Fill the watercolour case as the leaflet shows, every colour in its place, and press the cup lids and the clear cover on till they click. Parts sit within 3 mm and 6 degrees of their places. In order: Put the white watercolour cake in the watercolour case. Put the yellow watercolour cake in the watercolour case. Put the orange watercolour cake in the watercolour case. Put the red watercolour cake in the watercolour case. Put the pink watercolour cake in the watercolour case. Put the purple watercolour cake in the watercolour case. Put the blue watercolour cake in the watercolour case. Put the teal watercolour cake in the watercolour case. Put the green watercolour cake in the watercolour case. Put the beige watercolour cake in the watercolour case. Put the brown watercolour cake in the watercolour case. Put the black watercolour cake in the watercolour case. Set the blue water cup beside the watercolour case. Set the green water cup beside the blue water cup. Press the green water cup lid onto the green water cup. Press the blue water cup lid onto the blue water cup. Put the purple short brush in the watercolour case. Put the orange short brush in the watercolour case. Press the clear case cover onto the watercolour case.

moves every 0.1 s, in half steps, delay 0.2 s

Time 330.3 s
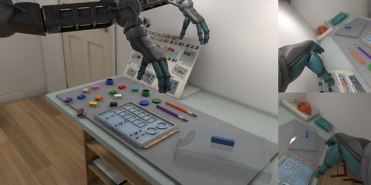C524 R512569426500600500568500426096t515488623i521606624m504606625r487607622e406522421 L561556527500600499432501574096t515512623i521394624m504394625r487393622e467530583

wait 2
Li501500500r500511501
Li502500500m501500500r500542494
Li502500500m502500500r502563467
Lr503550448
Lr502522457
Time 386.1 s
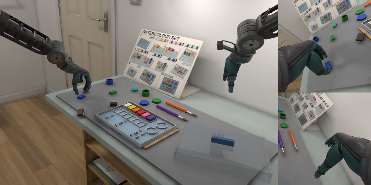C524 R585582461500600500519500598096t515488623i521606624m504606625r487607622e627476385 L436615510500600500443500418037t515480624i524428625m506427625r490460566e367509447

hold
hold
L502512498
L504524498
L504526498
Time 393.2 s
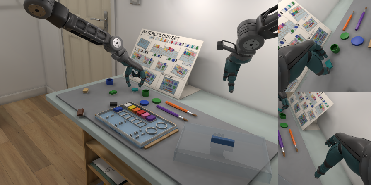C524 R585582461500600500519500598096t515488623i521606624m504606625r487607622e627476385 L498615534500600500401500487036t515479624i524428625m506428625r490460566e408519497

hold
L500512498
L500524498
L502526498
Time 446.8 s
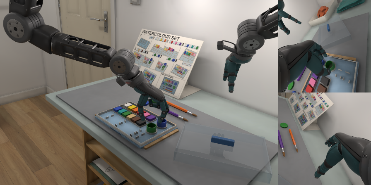C524 R585582461500600500519500598096t515488623i521606624m504606625r487607622e627475385 L514607440499600500400499504044t515483624i524424626m506424625r490460565e405535462

L500500500
hold
Lt500501500i499498500m500501500
Lt500507501i498491501m500509497
Lt500517501i495480501m499525479
Lt501524500i495475499m500531459
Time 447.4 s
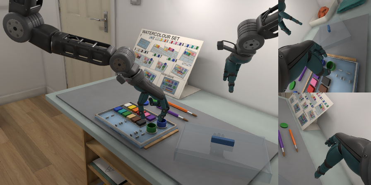C524 R585582461500600500519500598096t515488623i521606624m504606625r487607622e627475385 L514607440499600500400499504044t515483624i524423626m506425625r490459566e405535462

Lt501522498i494480497m501521460
hold
Lm501500489
Lm500499494
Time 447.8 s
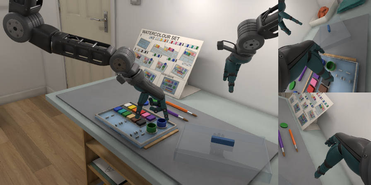C524 R585582461500600500519500598096t515488623i521606624m504606625r487607622e627475385 L514607440499600500400499504069t516510624i516395624m506457580r490459566e405535462

Li499500500
hold
hold
L504500518500496500500t500485501i500512502
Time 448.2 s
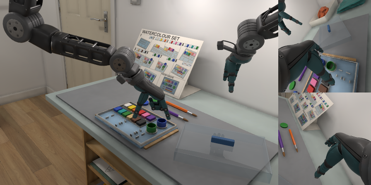C524 R585582461500600500519500598096t515488623i521606624m504606625r487607622e627475385 L514607440499600500400499504072t516512623i515394624m506456574r490459566e405535462

L505500538500490500500t499484501
L509500562500482500500t499487498i500513500
L508500576500474500500t500492493i500511492
L512500588500466500500t501489485i500511486
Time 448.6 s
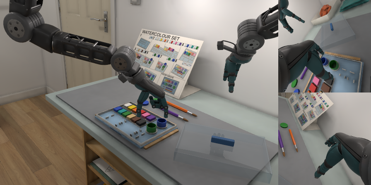C524 R585582461500600500519500598096t515488623i521606624m504606625r487607622e627475385 L515607447499600500400499498049t515496624i515407626m506456574r490459566e405535463

L514500596500460500500t501490490i500508492
L514500600500456500500t499496499i500504499m500500498r500500499e514506496
L514500600500454500500t500499496i501503494m500501500r500500501
L514500598502454500500t500497494i500501498r500501500
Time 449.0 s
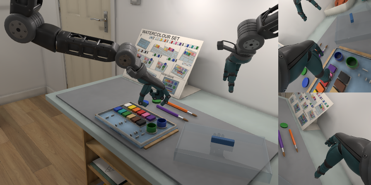C524 R585582461500600500519500598096t515488623i521606624m504606625r487607622e627475385 L517607465499600499404499472032t516485613i515420615m506456574r490459566e406536462

L514500596502454500500t501493493i500503499m500500498r500500498
L514500596502454500500t499502501i499499500m500499500r499500500
L512502598502454500500t500503499i500500495r500500501
L512508598500456500500
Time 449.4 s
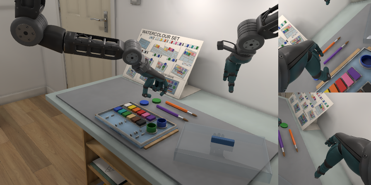C524 R585582461500600500519500598096t515488623i521606624m504606625r487607622e627475385 L520607485500600499418499443027t516481608i515423613m506456573r490460565e412538460

L514518592500458500500t500501498m500500501e552510505
L510538574502464500500
L507558548502470500500
L502562520502480500500
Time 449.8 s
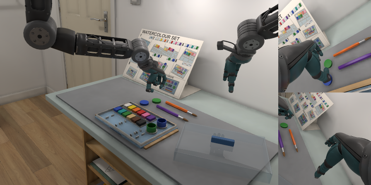C524 R585582461500600500519500598096t515488623i521606624m504606625r487607622e627476385 L522611503500600499438499422031t516485607i516422608m506456574r490460566e422540460

L502552506502488500500
L500530500
L500510500500498500500
hold
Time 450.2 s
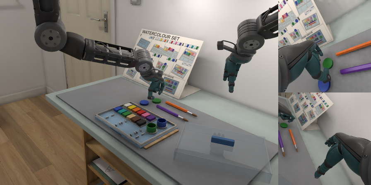C524 R585582461500600500519500598096t515488623i521606624m504606625r487607622e627476385 L523621506500600500446500416031t516485607i516422608m506456575r490460566e428541457

hold
hold
L500512498
L500522498
L500524500
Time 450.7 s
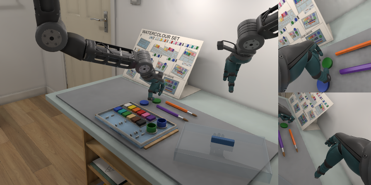C524 R585582461500600500519500598096t515488623i521606624m504606625r487607622e627476385 L523621506500600500447500416031t516485607i516422608m506456575r490460566e429541457

L500518502
L500512502
L500508500
hold
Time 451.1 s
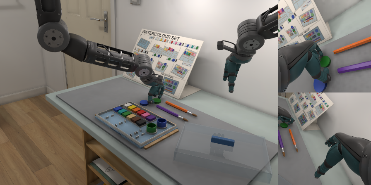C524 R585582461500600500519500598096t515488623i521606624m504606625r487607622e627476385 L522625506500600500447500416031t516485607i516422608m506456575r490460566e430541457

hold
hold
Lt501495499i501505500
hold
Li501505500
